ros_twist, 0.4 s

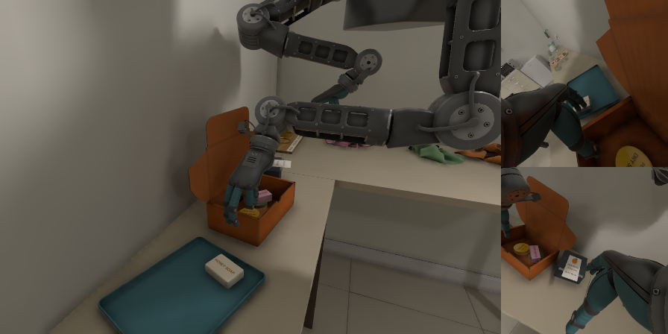R 133 -54 195, 6 12 -99, 89 -46 -1, 96, tips 15 -12 123, 21 106 124, 4 106 125, -13 107 122. L 402 212 88, 0 1 -100, -61 -79 -1, 78, tips 16 0 125, 24 -93 125, 6 -93 125, -10 -40 66. Base. Camera 454 733 419, -12 -91 -40, -99 13 0

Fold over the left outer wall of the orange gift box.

right_twist: {linear: {x: 0.000, y: 0.000, z: 0.000}, angular: {x: 0.00, y: 0.00, z: 0.00}}
right_gripper: {position: 0.096}
right_thumb: {thumb_x: 0.000, thumb_y: 0.000, thumb_z: 0.000}
right_index: {index_x: 0.000, index_y: 0.000, index_z: 0.000}
right_middle: {middle_x: 0.000, middle_y: 0.000, middle_z: 0.000}
right_ring: {ring_x: 0.000, ring_y: 0.000, ring_z: 0.000}
left_twist: {linear: {x: -0.004, y: -0.001, z: -0.044}, angular: {x: -0.01, y: 0.00, z: 0.00}}
left_gripper: {position: 0.064}
left_thumb: {thumb_x: 0.000, thumb_y: -0.013, thumb_z: 0.000}
left_index: {index_x: 0.000, index_y: 0.016, index_z: 0.000}
left_middle: {middle_x: 0.000, middle_y: 0.016, middle_z: 0.000}
left_ring: {ring_x: 0.000, ring_y: 0.000, ring_z: 0.000}
cmd_vel: {linear: {x: 0.000, y: 0.000}, angular: {z: 0.000}}
